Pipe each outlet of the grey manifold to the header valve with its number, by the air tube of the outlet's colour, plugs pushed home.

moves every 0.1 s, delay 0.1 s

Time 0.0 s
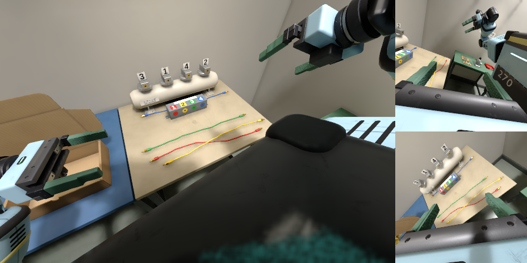C551 R555540342473573563595531504110e630548301 L450562289592507539539481410110e407611213 E467551

hold
R500496499 L500495500e491491495
R501488498501500501500e498495504 L501487499501500501500e479476487
R500481498e495493507 L500480499e476463482
R499483500e495491507 L500483499e481463482
R498494503499500499500e495494506 L499493501499500499500e486473484
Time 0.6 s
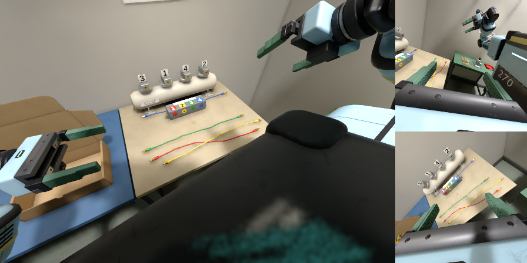C551 R552539346473571565595532504110e626551308 L448561293592508539540483410110e396605212 E467551

R498503503e495501506 L499504502e490487489
R499503501499499499500
L500500500
R500499500500500500500 L500498500500500500500
L500499500
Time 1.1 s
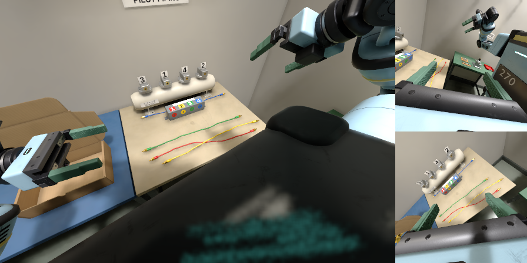C551 R551541348473573563595531504110e624552310 L447564295592507539539482410110e393603210 E467551

B500499500
B502496499
B505492498
B508487497
B510482496
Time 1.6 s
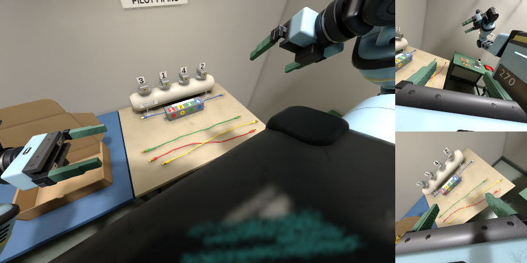C551 R551541348474573563595531504110e624552310 L447564295592507539539482410110e393603210 E467551

B512477494
B513473493
B515470493
B517468493
B519466492
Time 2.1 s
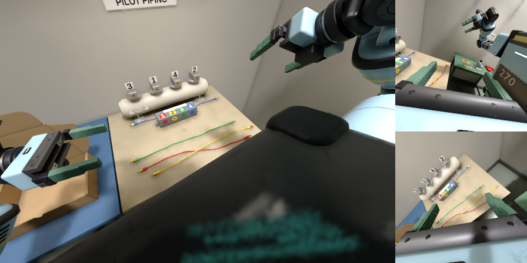C551 R551541348473573563595531504110e624552310 L447564295592507539539481410110e393603210 E467551

B519464491
B520462491
B520462491
B520462491
B519463491
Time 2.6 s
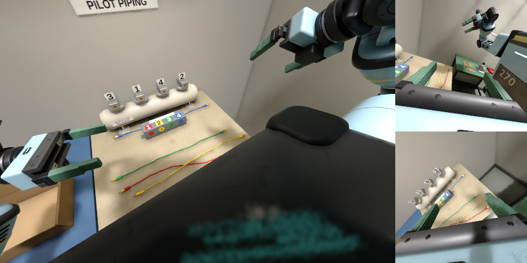C551 R551541348473573563595531504110e624552310 L447564295592507539539481410110e393603210 E467551

B519465492
B518467492
B516469492
B514472493
B513476495
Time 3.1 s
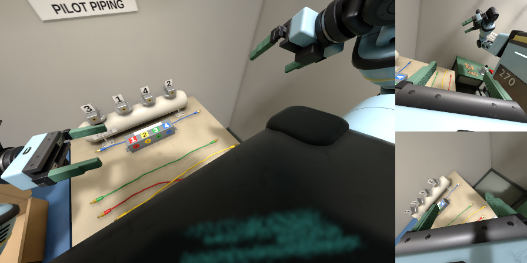C551 R551541348473573563595531504110e624552310 L447564295592507539539481410110e392603209 E467551

B511480496
B508484496
B506489497
B504494498
hold
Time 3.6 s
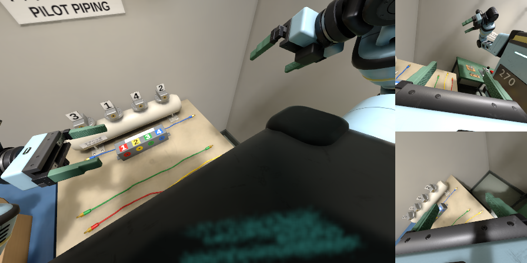C551 R551541348473573563595531504110e623552310 L447564295592507539539481410110e392603210 E467551

hold
hold
hold
hold
hold
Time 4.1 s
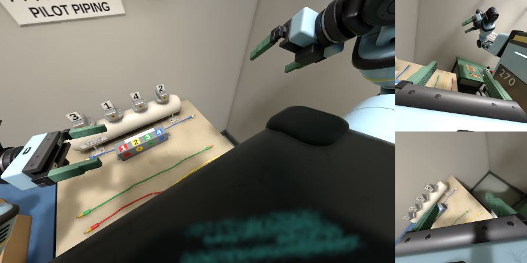C551 R551541348473573563595531504110e624552310 L447564295592507539539481410110e393603210 E467551

hold
hold
E506499
E527497
E558494
E589490
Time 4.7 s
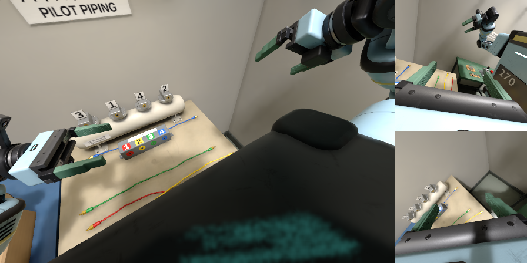C550 R562541342479573565595531495110e630552298 L453564299595507530531481407110e391603220 E472550

E605488
E601489
E575492
hold
hold
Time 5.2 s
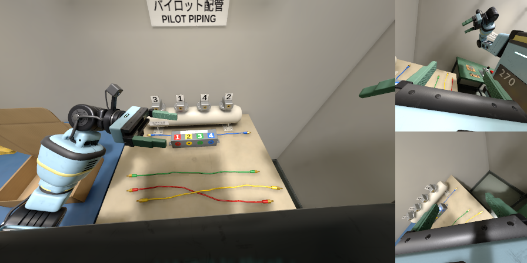C547 R604542303511573568583531454110e646553233 L487565313599507485486481403110e397604269 E499547

hold
hold
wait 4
R500501500
R500502501500501501500
R501504502499501502500
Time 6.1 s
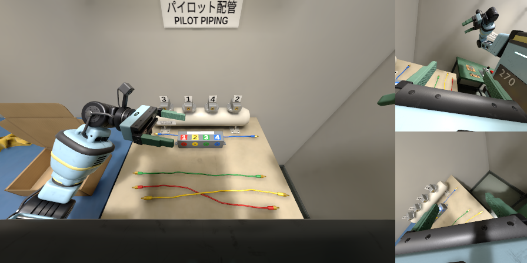C547 R606543301512573567582531452110e646554230 L489565313598507483484481403110e398604271 E500547

R501505503498501503500
R501506504498502504500e499504504
R501508505498503504500e499506505
R501510506498503505500e498507505
R500511507497503506500e499507504
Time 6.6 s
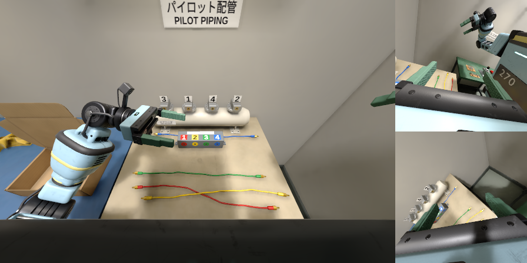C547 R606546303509576564577535447110e646556231 L489565313598507483484481403110e398604271 E500547

R500512507497503506500e498508506
R499514508497504506500e498508506
R498516509496504507500e498509506
R498517510496504507500e498510506
R497519511496504507500e497512508
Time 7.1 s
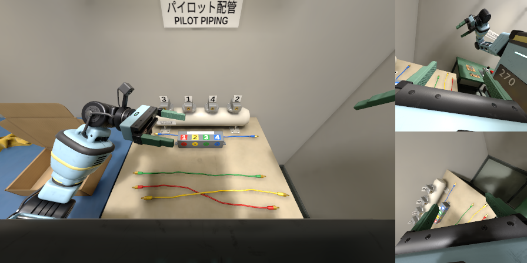C547 R606554308504581559568541439110e645561235 L489565313598507483484482403110e398604271 E500547

R495520511495505508500e496511511
R493520512494505508500e496510512
R492523512494504507500e495510512
R490524513494504507500e495511513
R488524513493505507500e495510515
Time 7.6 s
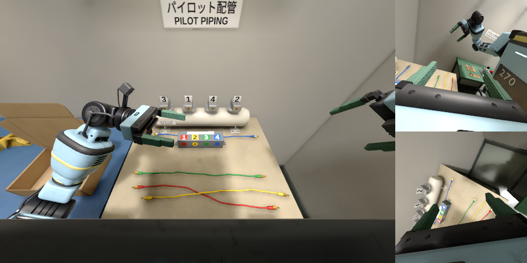C547 R602566315497587549557542430110e642567241 L489565313598507483484481403110e398604271 E500547

R487524513493505506500e494509517
R485525513493504505500
R483526513493503504500
R482524512493504503500e492507518
R481525512493504503500e492505518
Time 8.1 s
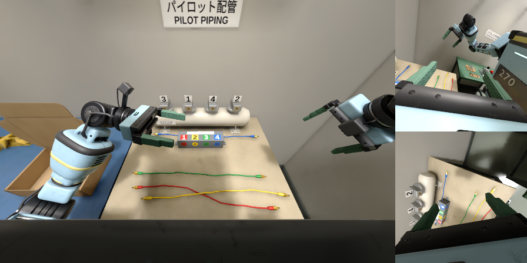C547 R594580321492592538547537420110e638571250 L489565313598507483484481403110e397604271 E500547

R480525511493503502500e491504519
R479526510493503501500e491504520
R479524510494503499500e491501520
R480524508493503498500e490500520
R481522507494503498500e490499520
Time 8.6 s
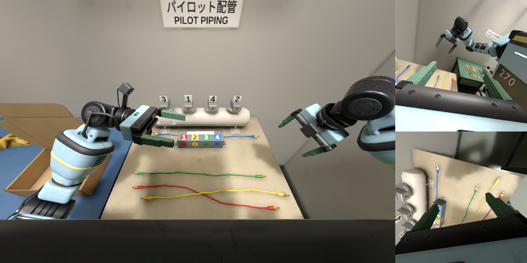C547 R583593327494596526542526413110e633573261 L489565313598507483484482403110e398604271 E500547

R482523507495503497500e490498519
R483523506495502495500e490497520
R485519505496502494500e490494519
R487520504496502494500e490495518
R490518504497503494500e490493517
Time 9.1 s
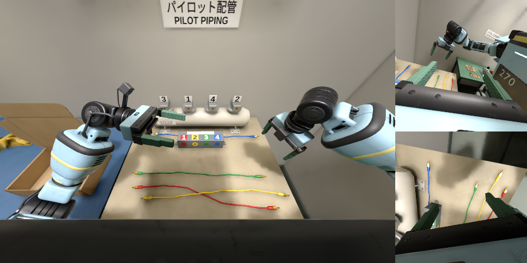C547 R575605330504598517539514409110e628571272 L489565313598507483484481403110e398604271 E500547

R492517504497503493500e490492517
R494515504498502492500e490491516
R495514504499502492500e491492515
R498513503500502492500e492491513
R500512503500502492500e492491512
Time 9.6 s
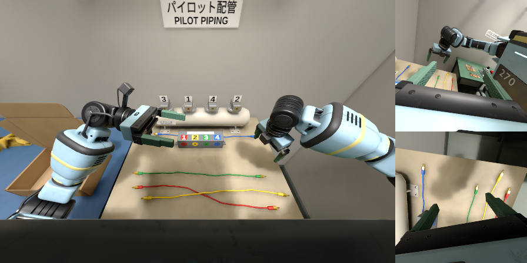C547 R572614332519597513536505407110e623566280 L489565313598507483484481403110e398604271 E500547

R501510503500502492500e492490511
R502509503500502492500e492492510
R504507504501502493500e494492509
R504506503501502494500e495492508
R505506503501501494500e495493507
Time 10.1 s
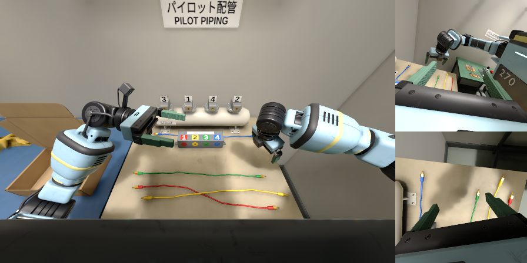C547 R573618334532594512533501406110e619562285 L489565313598507483484481403110e398604271 E500547

R505503503501501494500e495493506
R504503502501501495500e496494505
R504503502501501496500e497495504
R504502502501501497500e498496503
R503501501e498497502
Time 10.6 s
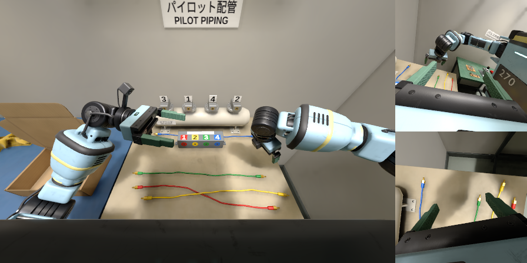C547 R576620335541590514531500405110e617559287 L489565313598507483484481403110e398604271 E500547

R501501501500500499500
R501500501500500499500
hold
hold
R499500501500500500497 L498503503498497501500
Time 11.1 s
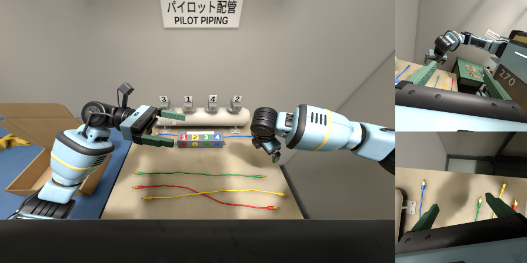C547 R576620336542590513531500405110e617558288 L489565313598507483484481403110e398604271 E500547

R499501503500500500493 L496506507495493501494
R499501504 L493509510492490502500
R500501505500500500495 L491512513491488503495
R500501506 L489514515490486503500
R500502506500500500494 L489514515489485503496
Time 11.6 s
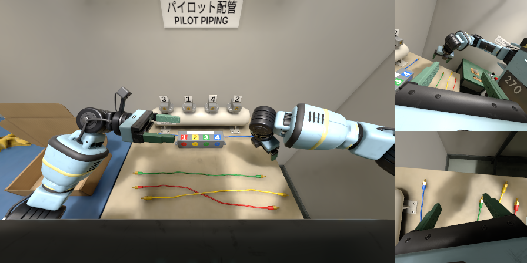C547 R576621338542590513531500405098e616559289 L485570319599510500504468405100e392604265 E500547

R500502506 L489514515489485504500
R500502507500500500493 L489514515489485504496
R500502508 L489515516489485503500
R500502509500500500493 L489516515489485503496
R500502510 L489515515489485503500
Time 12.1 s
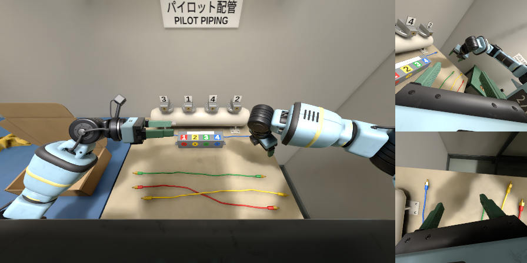C547 R576622342542590513531500405078e614559290 L479578327595520525531450419088e384601259 E500547

R499502510500500500493 L488515515489485504496
R499503510 L487515515489485504500
R500503510501500500493 L488515514489485503496
R500504511 L488516514489485503500e499500497
R500504511500500500493 L488516514489485503496e502502499
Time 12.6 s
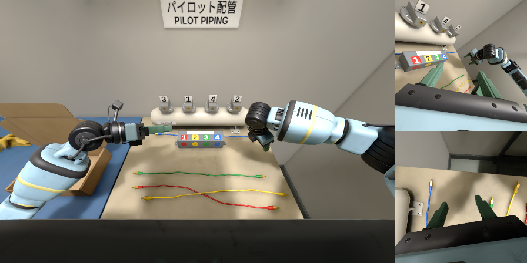C547 R576623347542590514531500405064e611560292 L473586335583533544554439443080e380599257 E500547

R500504511 L487515514489485504500
R499505511500500500495 L487516513489485504496
R499505511 L487515513489485503500
R500505510500500500495 L487516513489485503495
R500505510 L487516513489485504500
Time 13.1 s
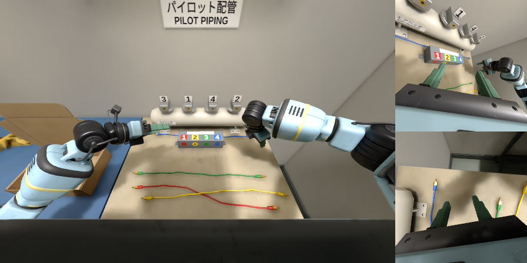C547 R576626353542590513531500405047e607561295 L466595342567548557570434473067e383600258 E500547

R500505511500500500496 L487516513489485504496
R500505511 L487516513489485503500
R499506510500499500497 L487516512489485503496
R500506510 L486516512489485504500
R500506510 L486515512489486504496
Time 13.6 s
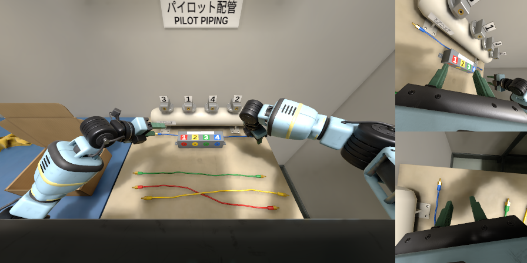C547 R576629359542590513531499405040e603563297 L459603349546564562577437508059e388602263 E500547

R500506510 L487515512489486503500
R500506510501500500496 L487516511489485503496
R500506509 L487516510488485504500
R499506508 L487515510489485504496
R500506508 L487515511489485503500
